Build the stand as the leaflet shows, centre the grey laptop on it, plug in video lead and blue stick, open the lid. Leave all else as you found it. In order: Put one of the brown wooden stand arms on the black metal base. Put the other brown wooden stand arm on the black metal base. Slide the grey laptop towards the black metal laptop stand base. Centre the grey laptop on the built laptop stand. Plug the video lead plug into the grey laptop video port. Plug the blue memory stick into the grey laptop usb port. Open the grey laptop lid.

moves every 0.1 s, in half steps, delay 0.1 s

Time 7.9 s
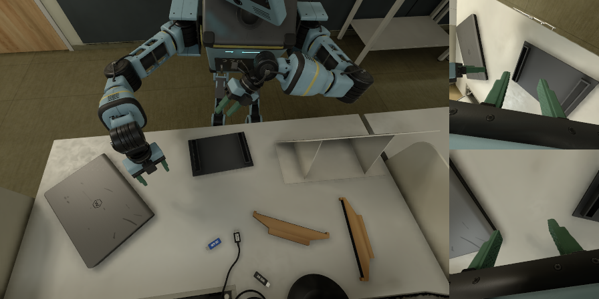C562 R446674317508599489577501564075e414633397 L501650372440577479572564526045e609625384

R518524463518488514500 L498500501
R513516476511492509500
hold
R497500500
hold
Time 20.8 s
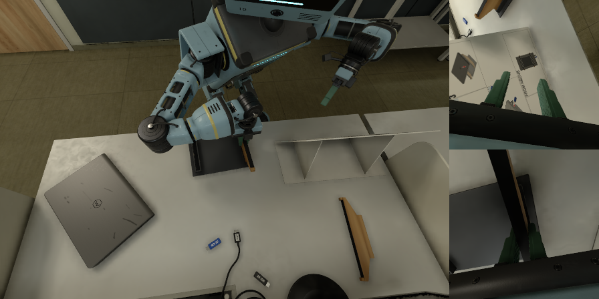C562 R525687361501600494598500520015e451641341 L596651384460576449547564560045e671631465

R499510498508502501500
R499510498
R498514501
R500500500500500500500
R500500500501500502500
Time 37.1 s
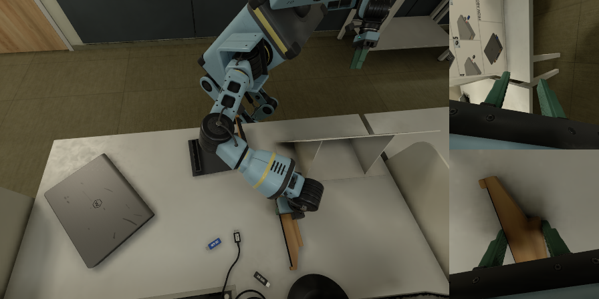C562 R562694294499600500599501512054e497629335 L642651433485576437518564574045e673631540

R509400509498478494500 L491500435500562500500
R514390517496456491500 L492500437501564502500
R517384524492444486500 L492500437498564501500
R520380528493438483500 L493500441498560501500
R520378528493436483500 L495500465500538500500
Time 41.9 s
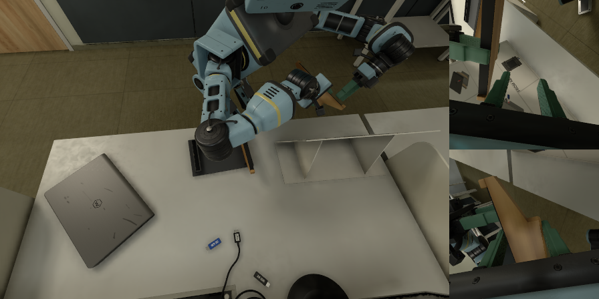C562 R593648388569565534442576472054e497628329 L609651389442577472569564534045e664636478

B479472433
B481475441
B485480452
L503500500498500501500 B490485467
B496492483
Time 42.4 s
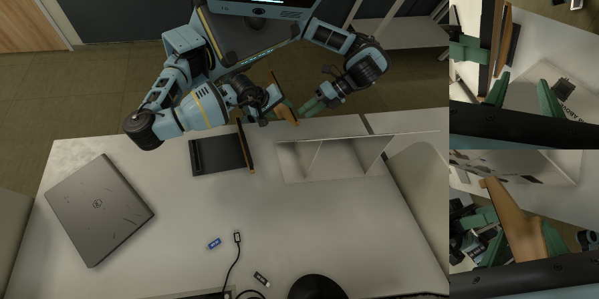C562 R556648373574564518437577485054e446628337 L572651370438577485575564518045e644636444

B499496492
B500494487
B498487474
B497479461
B495473450
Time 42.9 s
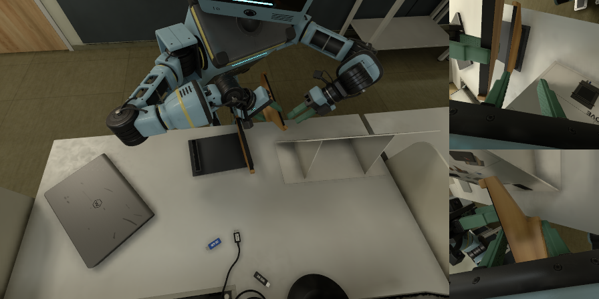C562 R545648368575565513436576490054e433628341 L561651365436576489575565513045e637636434

B495469443
B494467438
B494466435
L498500501 B494467437
B494469441
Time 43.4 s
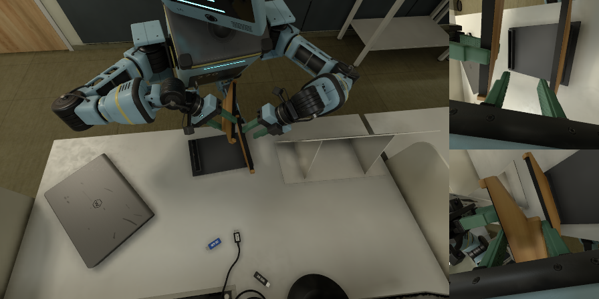C562 R504648356576564496436576504054e391628354 L519651349436576504576565496045e611636401

B495473448
B496478458
B498484468
B499491482
hold
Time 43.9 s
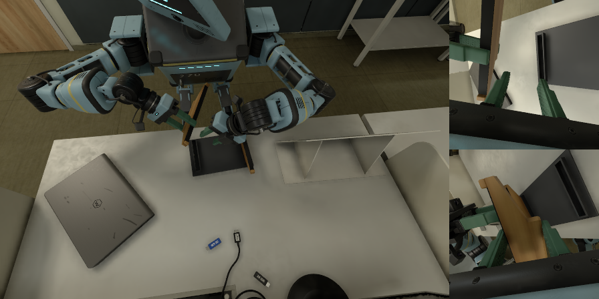C562 R475648354575564484437577514054e359628372 L488651345437577514575564484045e584636379

hold
hold
hold
hold
R506524454 L500462500
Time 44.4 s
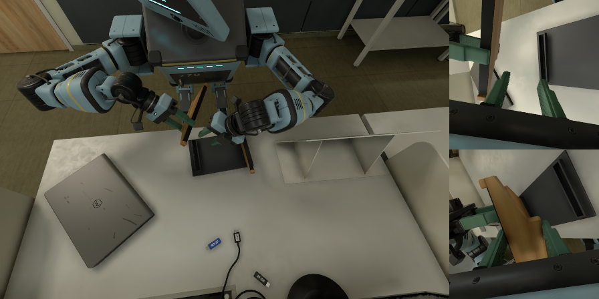C562 R474648354574565483437576515054e358628373 L487651345437576514574565483045e582636378

R513548407 L502434499
R515560386 L502482499
R512554393499500498500e531528475 L500550500
R509534433 L501554502
R503510476 L500520500499500498500
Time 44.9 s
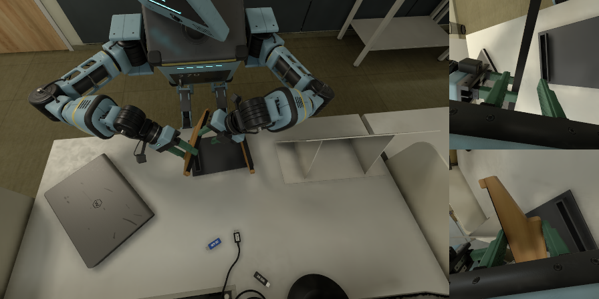C562 R477660331575564484437577514054e363635367 L487650345437576514575565483045e582635378

R499500498
hold
hold
hold
R501498502 L503500500
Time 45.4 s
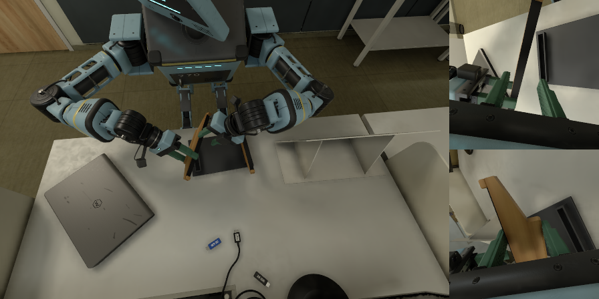C562 R477661330575564483437577514054e364636367 L487651345438577514575564483045e582636378

R503496500
R503498500
hold
hold
L488518504
L473538507
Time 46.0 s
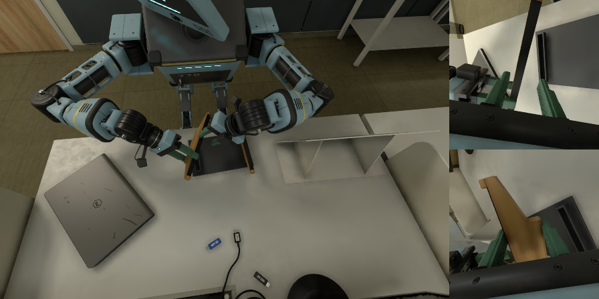C562 R478660330575564483437577514054e365635367 L487651345438577514575564483045e582636378

L467548509
L470542506501500502460e489516495
L481528504500500500460
L494508502500500500460
hold
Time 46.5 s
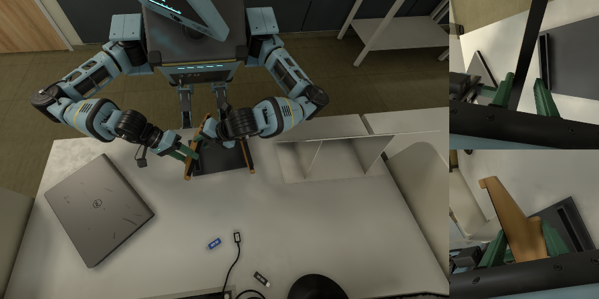C562 R478661330574565483437576514054e365636367 L480660346437576514574565483026e579640377

hold
hold
R498492501500500500524
hold
hold
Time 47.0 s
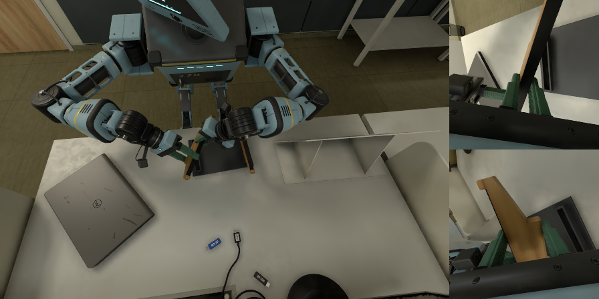C562 R478661330574565483437576514060e365636366 L480660346437576514574565482015e579641377

hold
R496498501
R475478506
R450460513503504500500 L498502501499498496500
R443464516518522502500 L496516508500486476500
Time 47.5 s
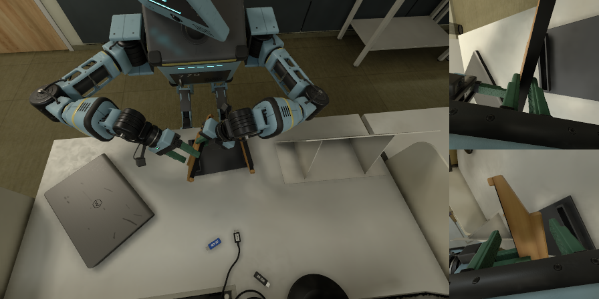C562 R476659331574565483437576514078e363635368 L481661346437577514575564483014e579641377

R446482517535542505500 L493532517499474454500
R448494520542552507500 L489540523498468442500
R447502523546554509500e481472521 L489544525497466441500
R452508522546554509500e487472516 L493544525498468442500
R458508520546554509500 L496544522499468444500
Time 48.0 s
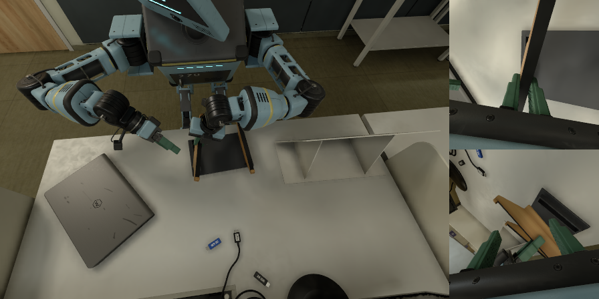C562 R461654336564574479446563556078e355629375 L479670351470595503595530502014e569629372

R459508522545554508500 L498544514499478461500
R459510522545554508500 L500544507501488480500
R460508523546554509500 L501526502500496493500
R462506522546554509500 L500508500
R459506522540558508500e493484510 L500500500500500500500
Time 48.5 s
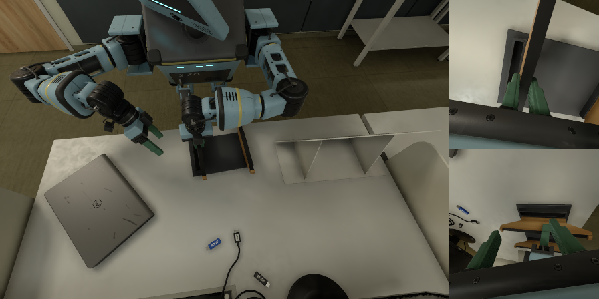C562 R449656341548586484482527595078e353625378 L478681354500600500598500519014e555625368

R459506522534560510500e490484514 Le503500500
R461506521525562511500e490486514
R459506519522566514500e491490511
R457506518519568513500e492488513
R457506518518568514500e495484511
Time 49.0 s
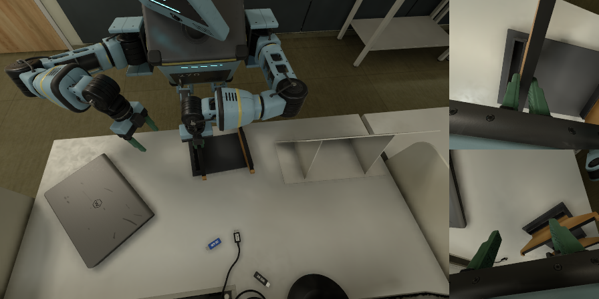C562 R438658347532594488537500593078e350621381 L478681354500600500598500519014e555625368

R458506520519566516500
R459504522519566516500
R459506522518568514500
R457506523518568514500
R457506523519566513500
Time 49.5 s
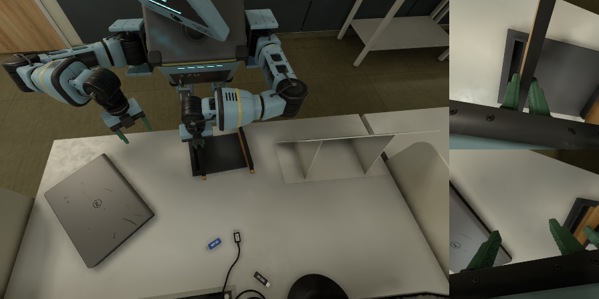C562 R428659352513599490581496558078e349619383 L478681354500600500598500519014e555626368

R462504522518562512500e497490510
R476502515511540509500e498492504 Le500492500
hold
hold
hold
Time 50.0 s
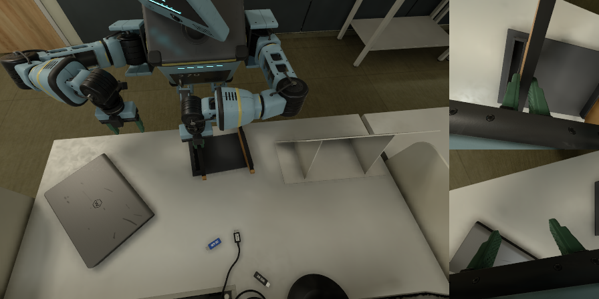C562 R419660356500600500599500512078e348618385 L478681354500600500598500519014e555625368

hold
hold
L498498501
hold
hold
L500498500
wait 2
L497498500
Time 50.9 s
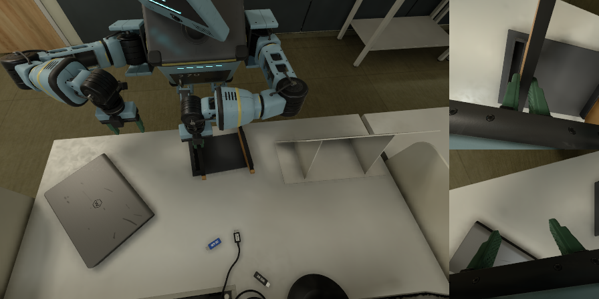C562 R419660356500600500599500513078e348618385 L478680354500600500598500519014e555625368

L493498497497500500500
L489496495494500499500
L489496495493500497500
L489496495494500499500
L489496495494498499500
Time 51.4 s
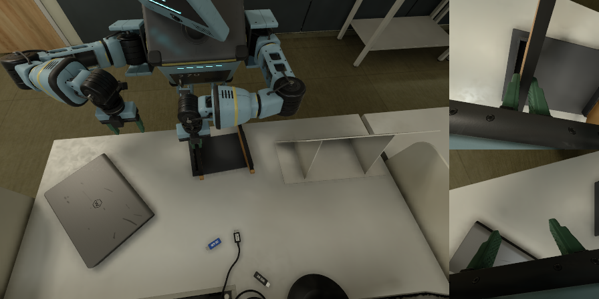C562 R419660356500600500599500513078e348618385 L476680353501600497598500519014e553624368

L489496495494498499500
L490498497494500499500
L494502499
L497508500
L500512500
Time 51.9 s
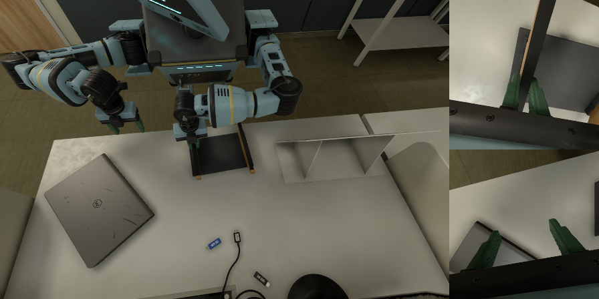C562 R419660356500600500599500513078e348618385 L474680353501600493598500520014e550623367

L500512500
L501510502
L500508503
L500508503
L500510500
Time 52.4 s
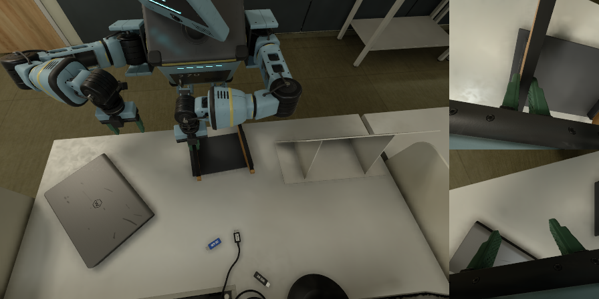C562 R419660356500600500599500513078e348618385 L474682353501600493598500520014e550625367

L500510500
L500510497506500501500
L500512497511500502500
L500514497510500503500
L502516499
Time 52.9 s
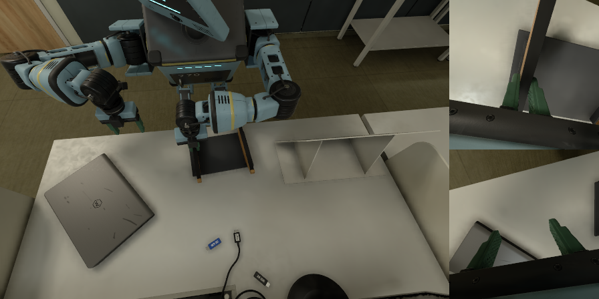C562 R419660356500600500599500513078e348618385 L474685352500600499598500520014e550627367

L500520500
L500500500
hold
L500500500500500500500
hold
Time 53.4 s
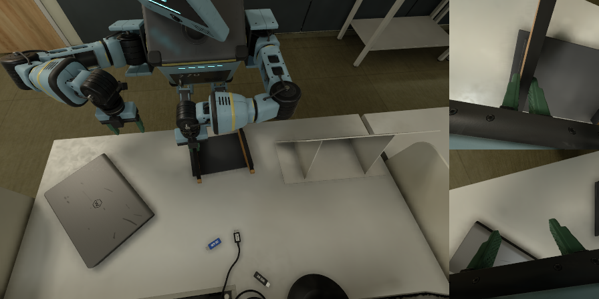C562 R419660356500600500599500513078e348618385 L474685352499600500598501520014e551628367

hold
hold
R516506467500474507482 L502500499499500498530
R530512435499448513500 L502494499
R538518419500438517500 L503460498
R536516420498438518500e566490438 L509424496500496500526
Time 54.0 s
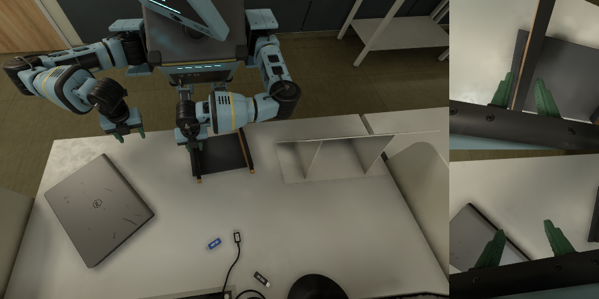C562 R423662348494600499593506536060e354617378 L474683352500600499598500520041e551627367

R536516420497438517500e567490445 L533426484500478497500
R536514420499436516500 L561450469498458494500
R538516419499436516500 L585472454496440491500
R538516419499438516500 L598482448495432489500e553476516
R537514417504438519500 L607484446495430489500
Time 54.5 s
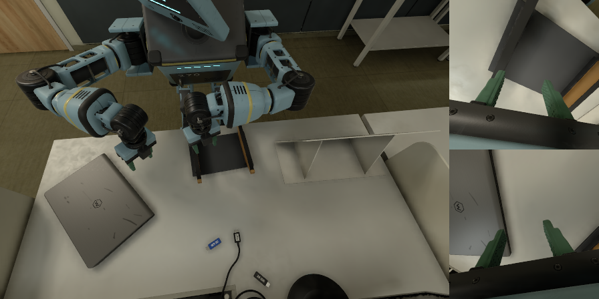C562 R434666326481598491556518581060e371616364 L489669345505600498585497552060e558619369

R536514420509440523500e581498462 L605484447495430489500
R536514420512442524500e587492467 L605486447495430489500
R536514420513440522500 L604486446494430487500
R535516418515440524500 L605488447495430486500
R535514418515442524500 L603486449496430488500
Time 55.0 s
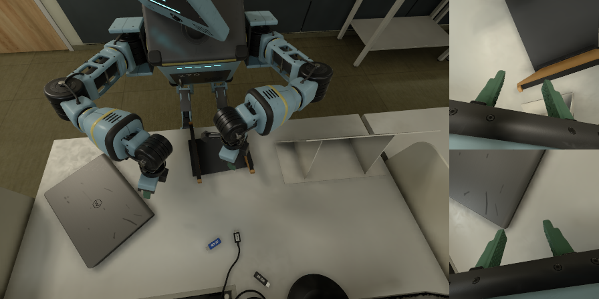C562 R444670305468594488501513599060e393616354 L517665330516599500535494593060e571615374

R538514419513440525500 L606486449495428489500
R534512424511444522500 L603486449494430487500e510492507
R521506451508464514500 L603486449494430487500e498488501
R506502481 L594486453495434489500
L556490472497460492500
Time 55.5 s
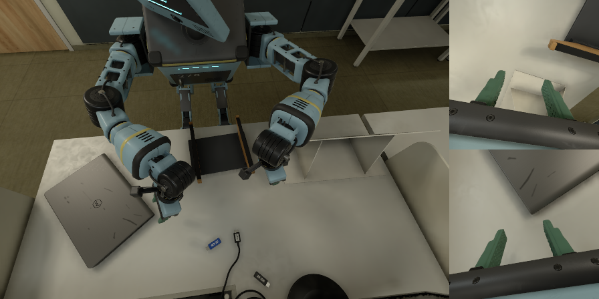C562 R452673289458589482459499591060e417620351 L545661316523597509469498595060e574613376

hold
L499500498499500498500
hold
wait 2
L497502500
R499502498
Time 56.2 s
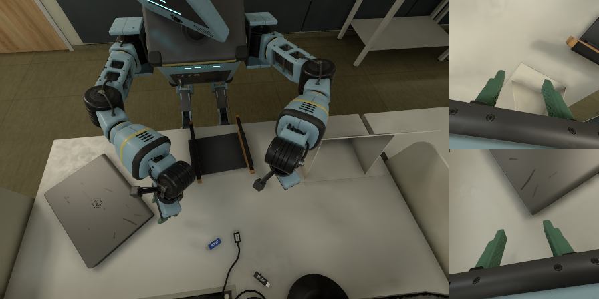C562 R452673289458589482459500591060e417620351 L550660314524596511458500591060e573613376

hold
hold
hold
hold
B501497495
B502491486
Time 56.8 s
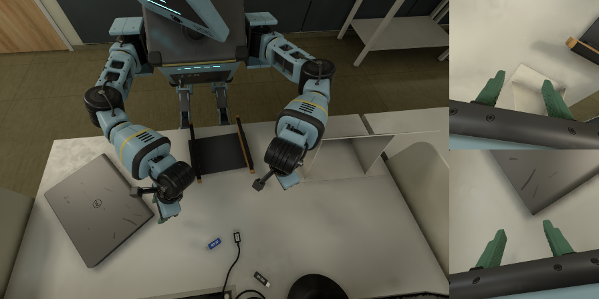C562 R452673288458589482459500591060e417620351 L549660314524597511459500591060e573613376

R497500500 B503484475
B505477465
B506472458
B506469452
B506467448
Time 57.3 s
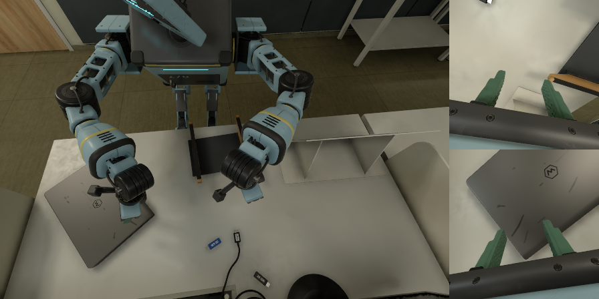C562 R420673289456589487470500595060e397620354 L520660302525597508470500595060e555613363

B506465446
B506465446
B506467448
B506469451
B505473457
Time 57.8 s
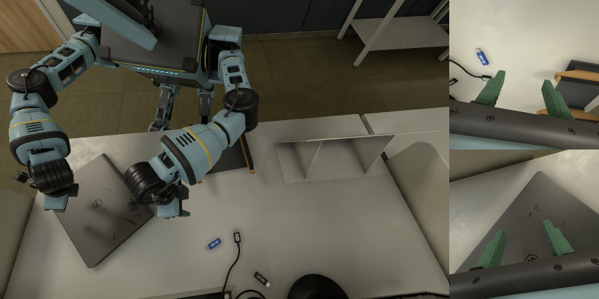C562 R373673297455589495488500599060e359620367 L474660292526596503487500599060e515613345

L500500500 B505478466
B504484475
B502491485
hold
hold
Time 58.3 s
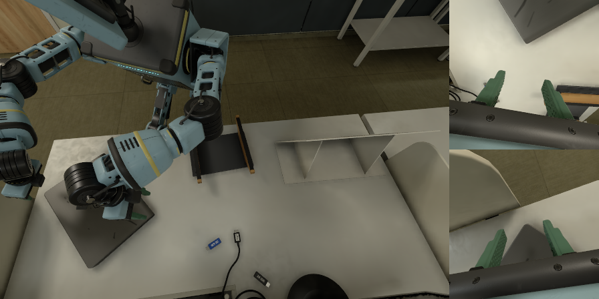C562 R344673307455589500499500600060e338620378 L443660290527596500499500600060e490613337

hold
hold
hold
hold
hold
